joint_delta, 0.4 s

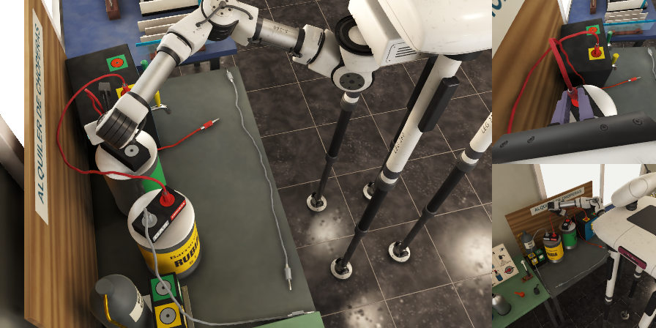R joints 26 111 -103 78 -104 106 -61, 867 -22 356, 19 -66 -73, -96 -27 0, 15. Torso joints 666. Base. Camera 708 740 1305, -13 -51 -85, -97 24 0

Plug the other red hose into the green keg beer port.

R500487491502497495509485
